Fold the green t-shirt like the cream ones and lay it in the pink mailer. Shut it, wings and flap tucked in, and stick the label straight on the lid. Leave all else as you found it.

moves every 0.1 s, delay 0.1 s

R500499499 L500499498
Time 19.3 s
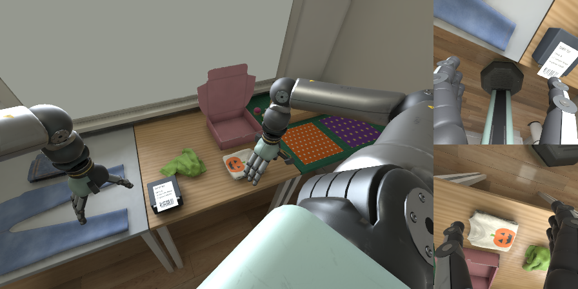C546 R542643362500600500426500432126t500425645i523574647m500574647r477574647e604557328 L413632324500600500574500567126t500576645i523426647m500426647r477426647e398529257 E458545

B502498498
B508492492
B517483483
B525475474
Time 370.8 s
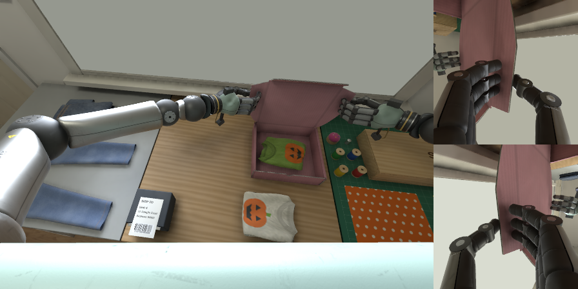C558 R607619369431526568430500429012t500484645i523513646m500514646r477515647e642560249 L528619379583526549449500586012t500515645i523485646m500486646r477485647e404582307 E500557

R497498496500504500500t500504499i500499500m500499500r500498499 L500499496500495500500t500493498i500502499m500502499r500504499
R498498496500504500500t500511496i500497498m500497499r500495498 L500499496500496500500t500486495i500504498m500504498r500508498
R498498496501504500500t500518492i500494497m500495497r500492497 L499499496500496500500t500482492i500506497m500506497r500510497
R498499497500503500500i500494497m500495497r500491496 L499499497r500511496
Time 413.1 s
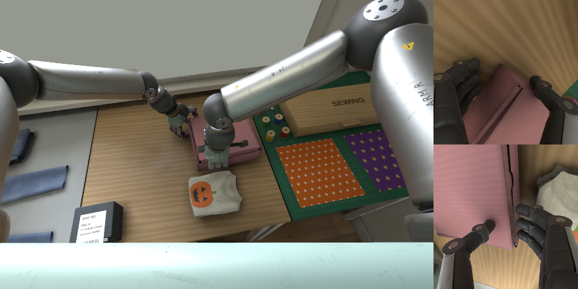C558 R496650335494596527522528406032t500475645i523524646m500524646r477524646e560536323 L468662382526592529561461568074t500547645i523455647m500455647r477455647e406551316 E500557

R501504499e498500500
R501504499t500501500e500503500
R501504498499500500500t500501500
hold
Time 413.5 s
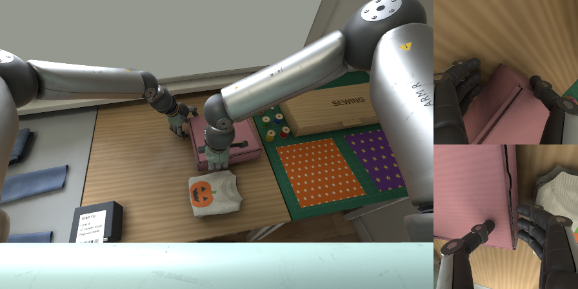C558 R496651335494596526522526406032t500474644i523524646m500524646r477525646e560536323 L468661382526592529561461568074t500547645i523455647m500455647r477455647e406551316 E500557

Rt500502500
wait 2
R500501499t500503500
R500502499
R500502499
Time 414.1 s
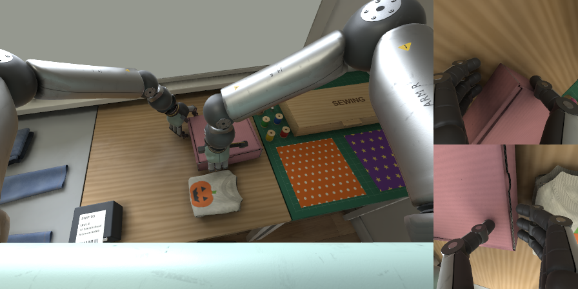C558 R496652335494597525522526406032t500474644i523524646m500524646r477525646e559536323 L468661382526592529561461568074t500547645i523455647m500455647r477455647e406551316 E500557

R501502499
R501502499
R501502499
hold
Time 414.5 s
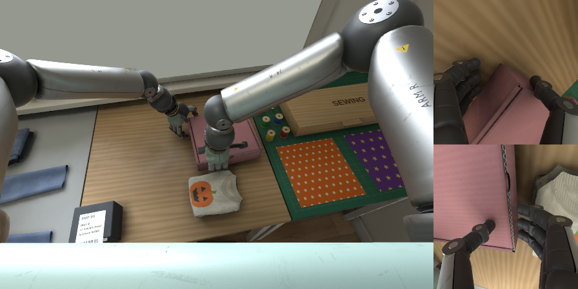C558 R496653335494597525522526406031t500475644i523524646m500524646r477525646e559537323 L468661382526592529561461568074t500547645i523455647m500455647r477455647e406551316 E500557

hold
hold
R501489498t500503501i500498501m500498501r500497501 L500491501t500498500i500503500m500504500r500503500
R501479497t500506501i500495501m500495501r500494501 L499484502t500496500i500504500m500505500r500505500
R500475497t500508500i500491500m500491500r500491500 L499480502i500504500m500505500
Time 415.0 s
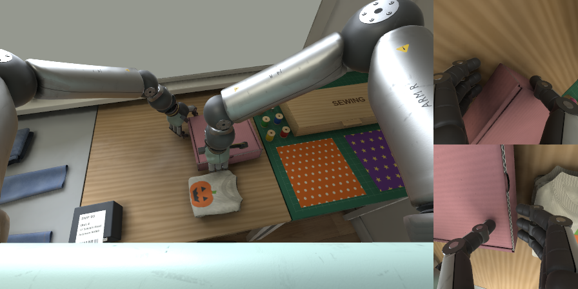C558 R497651334494597525522526406030t500476644i523524646m500524646r477525647e560536323 L468660382526592529561461568073t500547645i523455647m500455647r477455647e406550316 E500557

R501477498t500505500i500495500m500495500r500494499 L498481501t500496500i500505500m500505500r500505500
R501480499501498500500t500505500i500494500m500495500r500494500 L497480502t500496500
R503483501501497500500t500501500i500499500m500499500r500498500 L496482500t500498500i500501500m500501500r500501500
R505484503501497500500t500507498i500496499m500496499r500496499 L496482499500498500500t500492499i500504499m500504500r500504499
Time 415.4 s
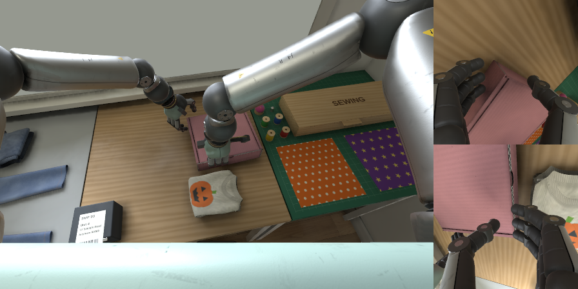C558 R497643334494597525522526406018t500482645i523517647m500517647r477517647e562530322 L467652383526592530561460568064t500543645i523460647m500461647r477460647e404545315 E500557

R507482505501496501500t500502500i500498500m500497500r500497500 L495482498501497500500t500498500m500503500r500503500
R509482507501496501500t500504499i500498499m500498499r500497499 L493482496501496499500t500496500i500506500m500506500r500506500
R512483510501496500500t500508497i500495498m500496498r500495498 L492481494502495499500t500495500i500505500m500505500r500505500
R516483514501495500500t500499500i500499500m500499500r500499500e520486494 L490481493502495499500i500505500m500505500r500505500
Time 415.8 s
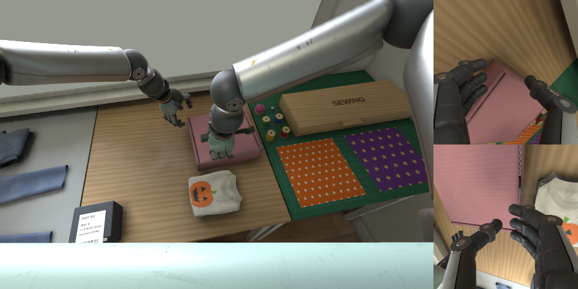C558 R499635336492596526528528408010t500486644i523513646m500514646r477513646e567525320 L464644383526591531558460570056t500538645i523464646m500465647r477465647e400541313 E500557

R519484516502495501500t500497501i500501501r500501501 L488482492502495499500t500495500i500505500m500505500r500505500
R522484520502496501500t500496502 L485483490502495499500t500495500i500504500m500504500r500504500
R524486522501496501500 L484484488502495499500t500495499i500502500
R526487525501495501500 L483484487502495499500t500488497i500505499m500506499r500506499
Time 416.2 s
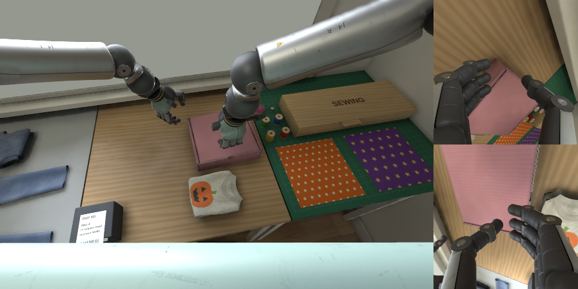C558 R507629344489595528534530411009t500486644i523513646m500513646r477513646e578520317 L459637379525590536552456573045t500533645i523470646m500470647r477470647e392538308 E500557

R527489526502495500500 L482486486501495499500t500499500i500500501m500501500r500501500
R528490528502496500500 L481487485501496499500t500501500i500501500
R529492528501497500500 L480488484502496499500t500503501i500499500e482493483
R529493528501497500500 L481490484502496499500e482495482
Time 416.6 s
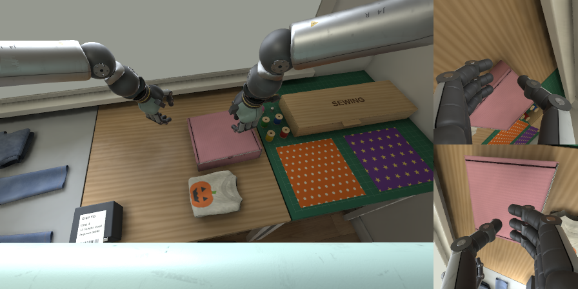C558 R518624356487595529540532414010t500485645i523513646m500513646r477513647e589519313 L451631374523589540546454576037t500528644i523472647m500473646r477473646e382535301 E500557

R528494528501496501500 L481492484501496499500
R528496528501496501500 L481493484501496499500
R527497528502497500500e507501497 L482494484501497499500
R527498528502498500500 L482495484501497500500
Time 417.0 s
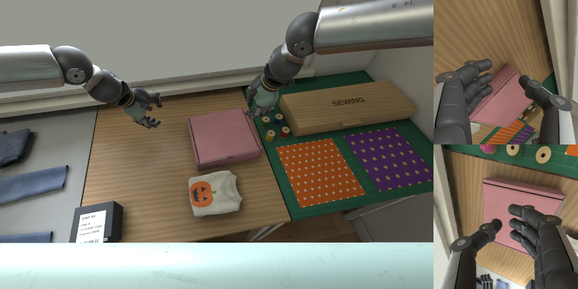C558 R530621369484594529544533416010t500485645i523513646m500513646r477513647e597519309 L442628367522587543540451577039t500529645i523472646m500472647r477473647e374534292 E500557

R525497525501498500500e507508499 L484496485501497500500
R517499515 L490497490
R506499504501499500500
L500499499
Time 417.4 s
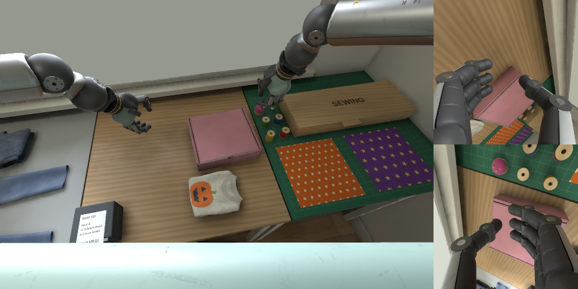C558 R539621379483594529546534418010t500485645i523513646m500513646r477513647e600521309 L436626362521586545537450578039t500529645i523472646m500472647r477472647e368535284 E500557

R500500499
hold
hold
hold
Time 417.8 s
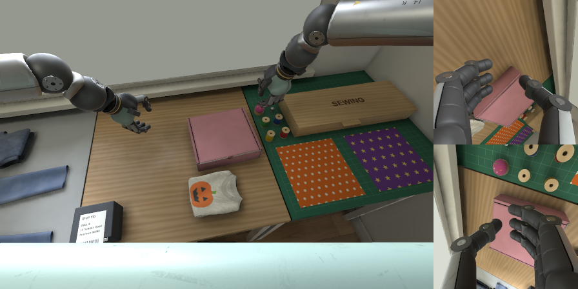C558 R539621379483594530547534419010t500485645i523513646m500513646r477513647e600521308 L436626362521587545537450578039t500529645i523472646m500472647r477472647e368535284 E500557

R499499499
hold
hold
hold
B496499502
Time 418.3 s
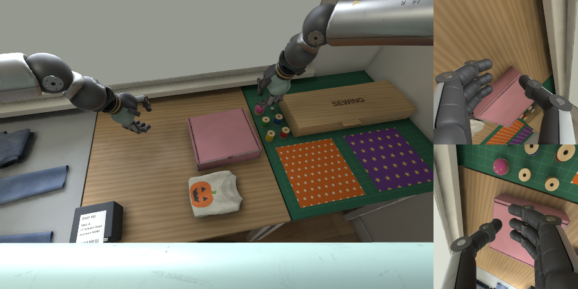C558 R539621380483594530547534419010t500485645i523513646m500513646r477513647e600521309 L436626362521587545537450578039t500529645i523472646m500472647r477472647e368535284 E500557

B485497507
B469493513
B456490518
B449489521
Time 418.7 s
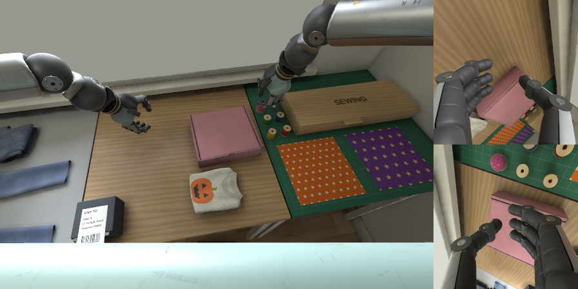C558 R539622378483594529547534418010t500485645i523513646m500513646r477513647e600521305 L436627360521587545537451579039t500529645i523472646m500472647r477472647e368535281 E500557

B449489521
B456490519
B470493514
B485496507
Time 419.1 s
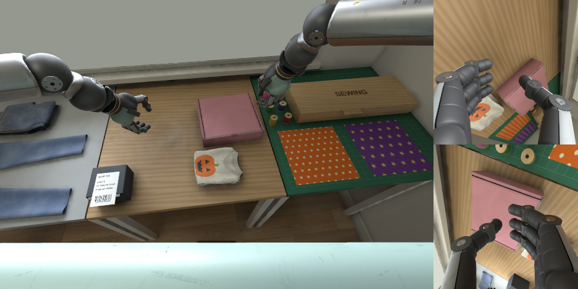C557 R539620380483594531547535419010t500485645i523513646m500513646r477513647e600522311 L436625362521586546537449578039t500529645i523472646m500472647r477472647e368535286 E500557

hold
hold
L500500499
hold
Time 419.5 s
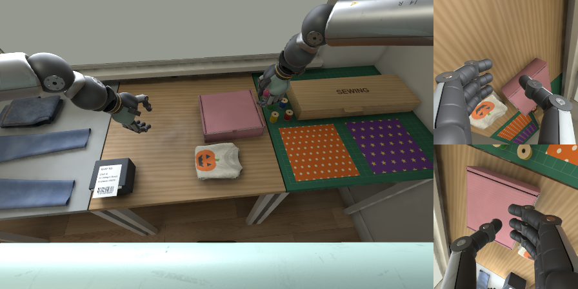C558 R539622380483594530547534419010t500485645i523513646m500513646r477513647e599522309 L436627362521587545537450578039t500529645i523472646m500472647r477472647e368535284 E500557

hold
hold
hold
hold
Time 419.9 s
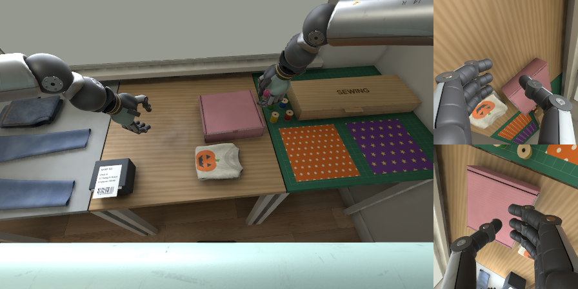C558 R539621380483594530547535419010t500485645i523513646m500513646r477513647e600521309 L436626362521587545537450578039t500529645i523472646m500472647r477472647e368535284 E500557

hold
hold
Le499507500
Le498516500
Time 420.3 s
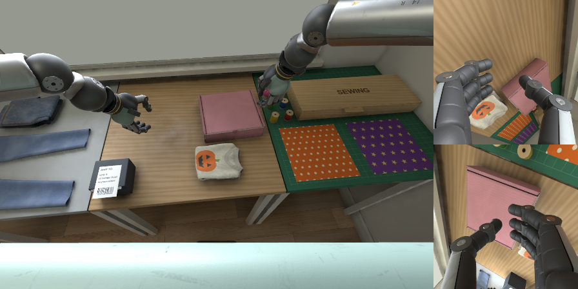C558 R539622379483594530547534419010t500485645i523513646m500513646r477513647e600521308 L436627361521587545537450578039t500529645i523472646m500472647r477472647e368535284 E500557

Le497522499
Le497523499
L501499499e498522497
Le499520498
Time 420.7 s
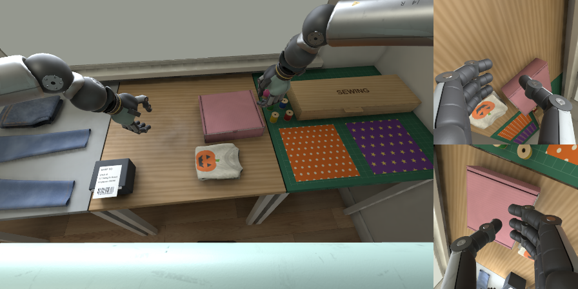C558 R539622380483594530547534419010t500485645i523513646m500513646r477513647e600522309 L435627362521587545537450578039t500529645i523472646m500472647r477472647e366543282 E500557

Le500519499
Le501521499
L501500499e501521499
Le501519499
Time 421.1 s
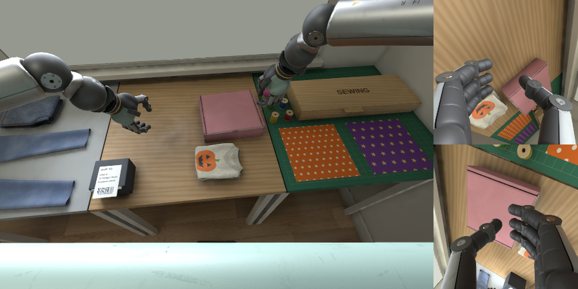C558 R539621379483594530547534419010t500485645i523513646m500513646r477513647e600522309 L436626362521587545537450578039t500529645i523472646m500472647r477472647e365552281 E500557

Le502520499
Le503521499
Le503520499
Le504522499
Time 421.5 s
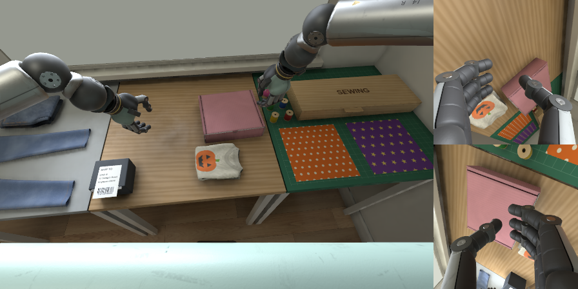C558 R539621380483594530547534419010t500485645i523513646m500513646r477513647e600522309 L436626361521587545537450578039t500529645i523472646m500472647r477472647e366560280 E500557

Le505523499
Le507523500
Le508524500
Le509524500
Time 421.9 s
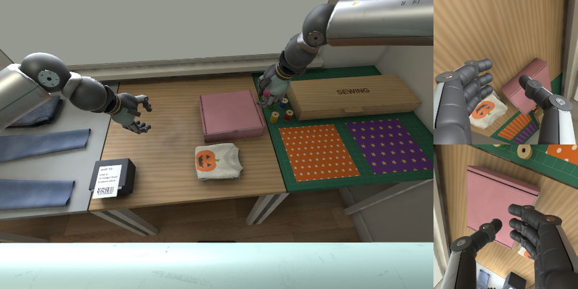C558 R539621380483594530547534419010t500485645i523513646m500513646r477513647e600521309 L436626362521587545538450578039t500529645i523472646m500472647r477472647e368569279 E500557

Le511527500
Le513528500
Le514527500
L497499495501499499500t500497500i500503500m500504500r500504500e505516494
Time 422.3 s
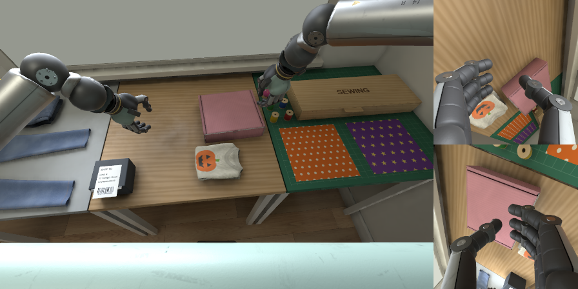C558 R539621380483594530547534419010t500485645i523513646m500513646r477513647e600521309 L436626362521587545538450578039t500529645i523472646m500472647r477472647e372580278 E500557

L492499488502499499500t500496500i500504500m500505500e492502485
L489499482503499499500t500496500i500504500m500504500r500504500e481488478
L489499481503498499500i500501500m500501500r500501500e479484475
L489500480503498499500t500493498i500503499m500503499r500504499
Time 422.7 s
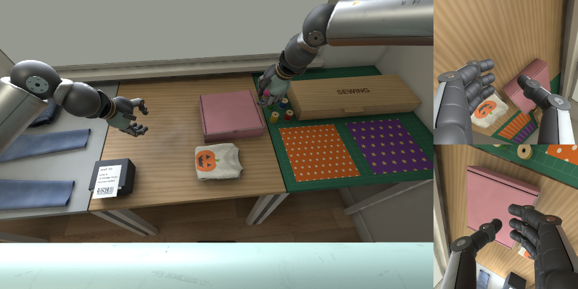C558 R539621379483594530547534419010t500485645i523513646m500513646r477513647e600521308 L433626357522585548536448577032t500526645i523475646m500476647r477476647e369581272 E500557

L489500481504498498500t500499500i500500501m500501500r500501500
L488500480504498498500t500496499i500502500m500503499r500502499
L488500479504499498500t500502501i500501500m500499500r500499500
L488500478504499498500i500501500
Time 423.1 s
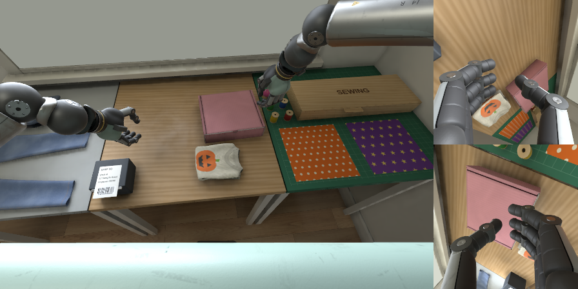C558 R539622380483594530547534419010t500485645i523513646m500513646r477513647e600522309 L428627350522582553532443576027t500523644i523476647m500478646r477478646e361574259 E500557

L488500477504498499500r500499501
L488501475504498499500
L489501475504498498500
L490501474505498498500
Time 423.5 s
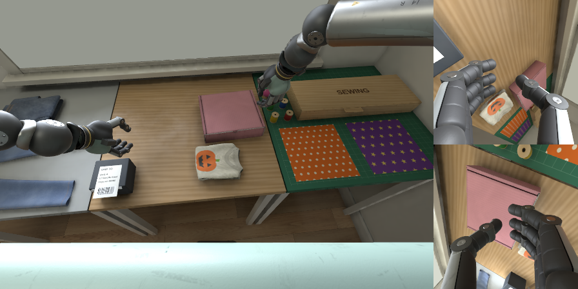C558 R539622380483594530547534419010t500485645i523513646m500513646r477513647e600522309 L422627340522579558530438573029t500524645i523477646m500477646r477477647e354557246 E500557

L490501473505498498500
L489501472505498497500
L490501473506498497500
L490501472506498497500
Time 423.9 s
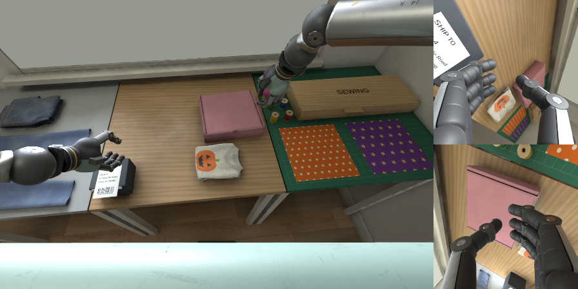C558 R539622380483594530547534419010t500485645i523513646m500513646r477513647e600522309 L417628329522574563525433570029t500525645i523477646m500477646r477477647e354530241 E500557

L491501472505498498500
L492502471506497498500
L493503471507496497500
L493502476506496498500e500504507
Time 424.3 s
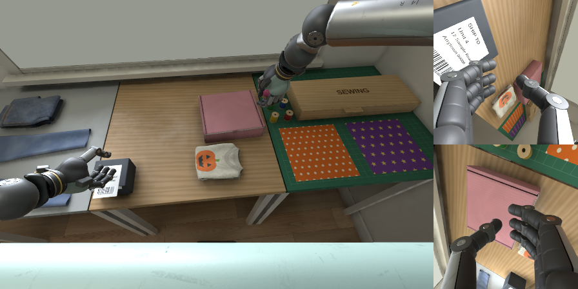C558 R539622380483594530547534419010t500485645i523513646m500513646r477513647e600522309 L413629317522568570521427565029t500525645i523477646m500477646r477477647e356522239 E500557

L494501486504497500500e502500524
L497501492e505498535
L501501494502499500500e505503538
L503502494502499499500e503508530
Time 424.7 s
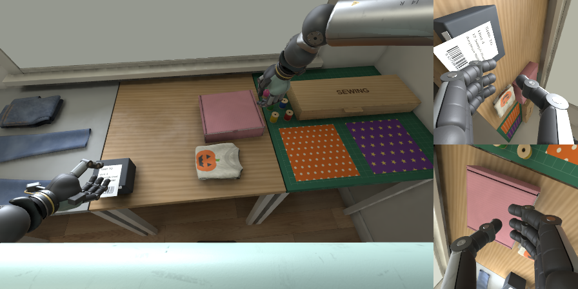C558 R539621380483594530547534419010t500485645i523513646m500513646r477513647e600522309 L410630310520563575518423561030t500525645i523477646m500477646r477477647e357521248 E500557

L502502493502499499500e500509516
L500501492502499499500e499508508
L499500491e501508507
L499500492502499500500e499509504
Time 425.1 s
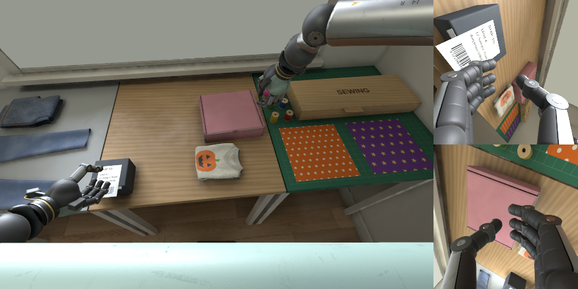C558 R539621380483594530547534419010t500485645i523513646m500513646r477513647e600522309 L411631307520561577516421559030t500525645i523477646m500477646r477477647e358524256 E500557

L500501493502499500500e497509499
L500501493e498508497
L499501490502499500500e496509494
L497505481504497499500e492524481
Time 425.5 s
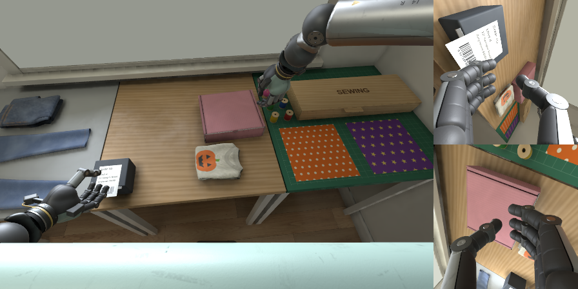C558 R539621380483594530547534419010t500485645i523513646m500513646r477513647e600522309 L410631305519559578515420557030t500525645i523477646m500477646r477477647e357528257 E500557

L496509473507495498500e488536469
L496512471507495499500
L497512475507496499500
L498512482507496499500
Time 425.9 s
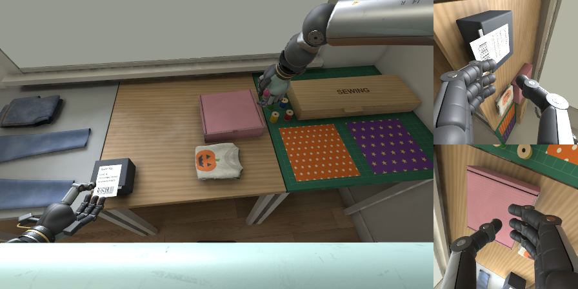C558 R539621380483594530547534419010t500485645i523513646m500513646r477513647e600521309 L408634295516553584510415552030t500525645i523477646m500477646r477477647e353541246 E500557

L499513488507496499500
L499514493506496499500
L499515497505497499500
L499516499505498499500
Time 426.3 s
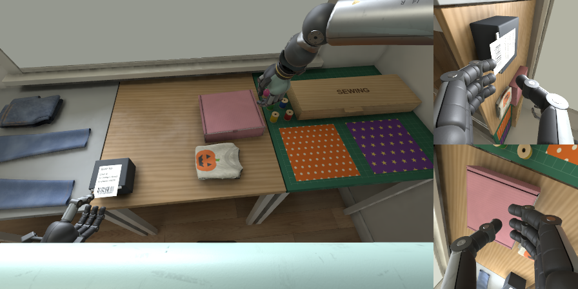C558 R539621380483594530547534419010t500485645i523513646m500513646r477513647e600522309 L407640290511544589506410543030t500525645i523477646m500477646r477477647e353554233 E500557

L500519499505498499500
L500520499505498499500e509526476
L500518499505499500500e509522478
L500511498
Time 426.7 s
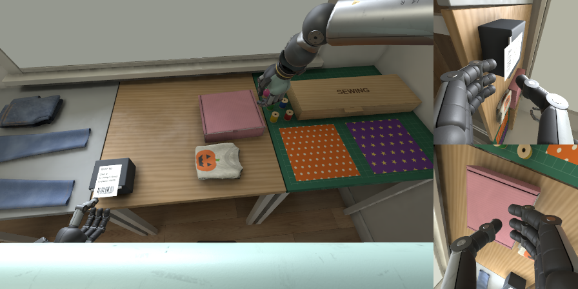C558 R539621380483594530547534419010t500485645i523513646m500513646r477513647e600522309 L407649290509536593504407536030t500525645i523477646m500477646r477477647e356566223 E500557

hold
hold
hold
L501499502501500500500t500498500i500502500m500501501r500502500
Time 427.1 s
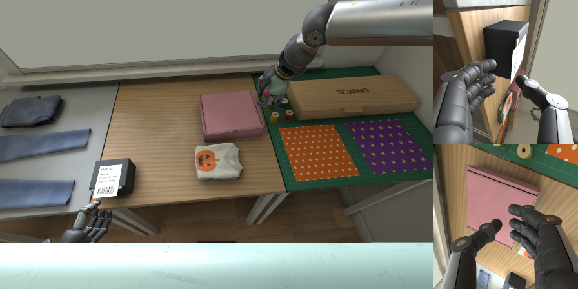C558 R539622380483594530547534419010t500485645i523513646m500513646r477513647e599522309 L406652290509534594504406534030t500525645i523477646m500477646r477477647e358569220 E500557

L501499505i500501500m500500501
L502499508502499500500t500494498i500503499m500502499r500504499
L502499509t500499500i500501500m500501500r500501500
L502499510502500500500m500501500
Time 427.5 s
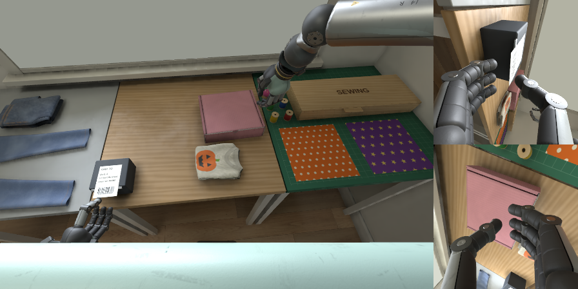C558 R539621380483594530547534419010t500485645i523513646m500513646r477513647e600522309 L407652292509532594503405532027t500522644i523479646m500478647r477479647e358570220 E500557

L502499511502501499500r500499500
L501500510502500499500
L501499509502500500500
L502499508502500500500
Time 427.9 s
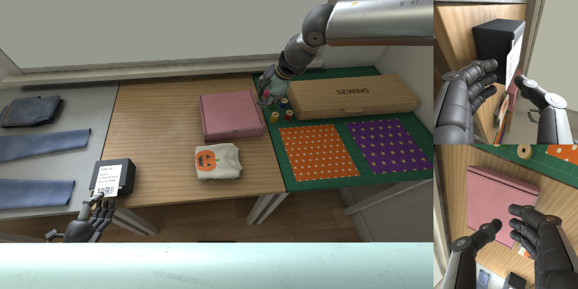C558 R539622380483594530547534419010t500485645i523513646m500513646r477513647e600522309 L407652297509530595503405530026t500522645i523479646m500479647r477479646e358572220 E500557

L502499507502500500500
hold
L501499501
Lt500499500i500501500m500502500r500501500
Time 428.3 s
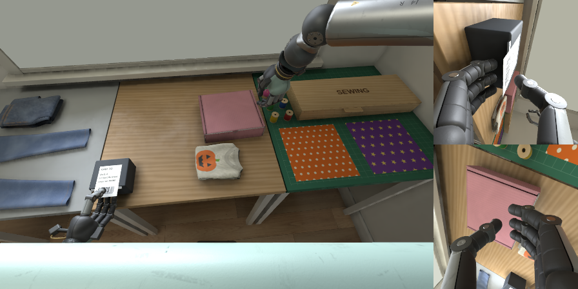C558 R539622380483594530547534419010t500485645i523513646m500513646r477513647e599522309 L407652300509527596503404527026t500522645i523479646m500479647r477479646e359574220 E500557

Lm500501500
Lt500495498i500503499m500503499r500503499
Lt500501500i500499500m500501500r500499500
Lt500497500i500501500m500502500r500501500
Lt500501501m500500501
Li500500501r500500501
Lt500497499i500502500m500503499r500502500
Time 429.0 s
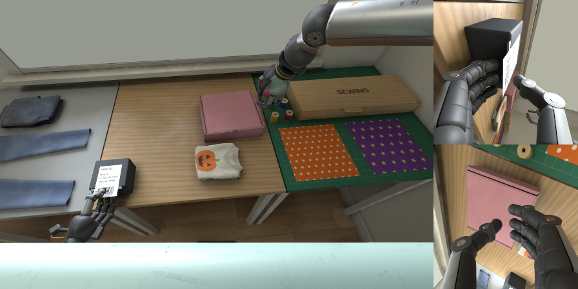C558 R539622380483594530547534419010t500485645i523513646m500513646r477513647e599522309 L408652300509527596503404527019t500519644i523481647m500482646r477481647e359574220 E500557

Lt500499500i500501500m500502499r500501500
hold
Lt500496499i500503499m500503500r500503499
Lt500500501i500501500m500500501r500501500
Lt500499500i500501500m500500501r500501500
Lt500495498i500503499m500502499r500503499
Lt500498500i500502500m500502499r500502500
Li500500501r500500501
Lt500497500i500501500m500503500r500501500
Lt500500501i500501500m500501501r500501500
Lt500498499m500500501
Lt500501501m500500501
hold
Lt500497499i500502500m500503499r500502500
Lt500499500i500501500m500502499r500501500
Li500499500r500499500
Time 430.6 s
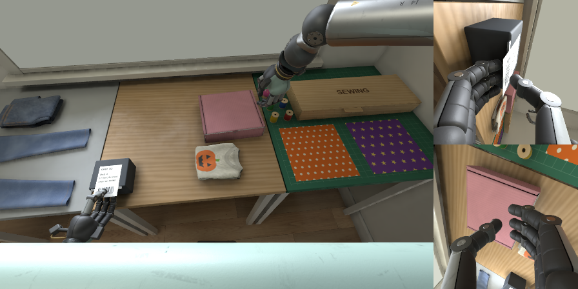C558 R539622380483594530547534419010t500485645i523513646m500513646r477513647e599522309 L408652300509527596503404527009t500514644i523486646m500487646r477486646e359574220 E500557

Lt500496499i500501500m500503500r500501500
Lt500500501i500501500m500501500r500501500
Lt500498500i500504500m500502500r500504500
Li500501500r500501500
Lt500493497i500503499m500504499r500503499
Lt500500501i500502500m500500501r500502500
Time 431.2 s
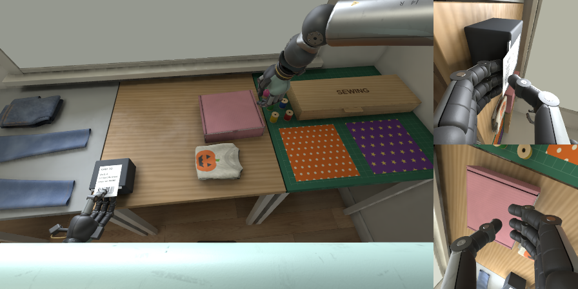C558 R539622380483594530547534419010t500485645i523513646m500513646r477513647e599522309 L408652300509527596503404527004t500512644i523488646m500490646r477488646e359574220 E500557

Lt500499500i500501500m500501500r500501500
Lt500496498i500502499m500502499r500502499
Lt500499501i500501501m500503500r500501501
Lt500498502i500503501m500504501r500503501
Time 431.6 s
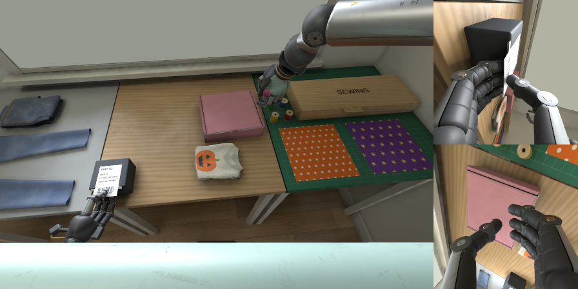C558 R539622380483594530547534419010t500485645i523513646m500513646r477513647e599522309 L408652300509527596503404527000t500509643i523490646m500492646r477490646e359574220 E500557

Lt500503502i500503501r500503501
Li500505500m500504500r500505500
Lt500497498i500501499m500502499r500501499
Lt500491496i500503498m500503498r500503498
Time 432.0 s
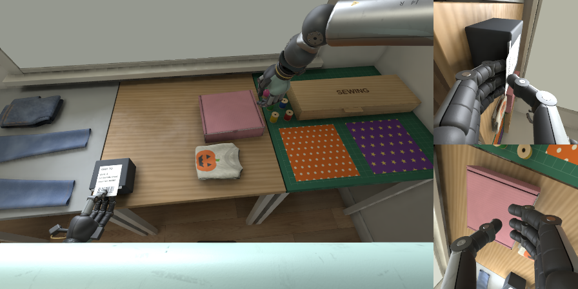C558 R539621380483594530547534419010t500485645i523513646m500513646r477513647e600522310 L408652300509528596503404527000t500511645i523493647m500494647r477493647e359574220 E500557

Lt500486494i500504497m500505497r500504497
Li500504498m500507497r500504498
Lm500509496
Lt500492496m500511496
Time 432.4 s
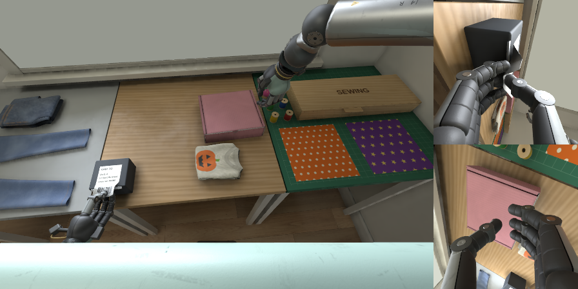C558 R539622380483594530547534419010t500485645i523513646m500513646r477513647e599522309 L408652300509527596503404527000t500506644i523497644m500492647r477497644e359574220 E500557

hold
hold
L501496499499500500500m500511495
L501493498497500501500
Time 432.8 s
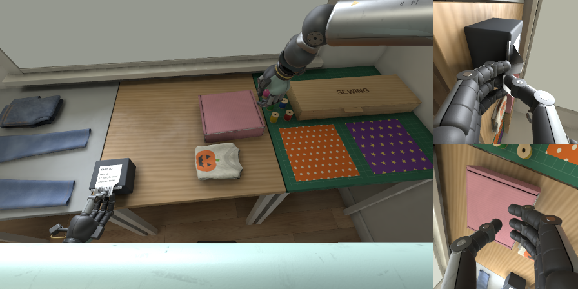C558 R539622380483594530547534419010t500485645i523513646m500513646r477513647e599522309 L408652300509528596503404527000t500506644i523497644m500493647r477498644e359574220 E500557

L501491498496500501500
L501491498497500500500
L501491498496500500500
L501490498496500501500
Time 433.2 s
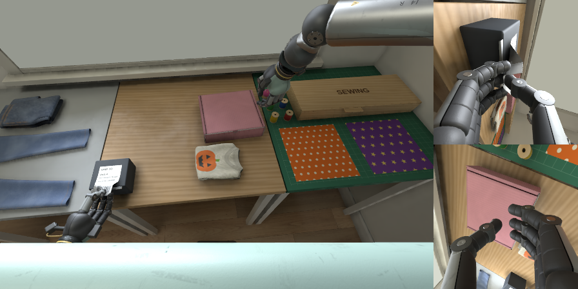C558 R539622380483594530547534419010t500485645i523513646m500513646r477513647e600522309 L408648300509533594503405532000t500506644i523498644m500493647r477498644e357569223 E500557

L500490500496500501500
L500491501495500500500
L500491502495500500500
L500492502496500501500
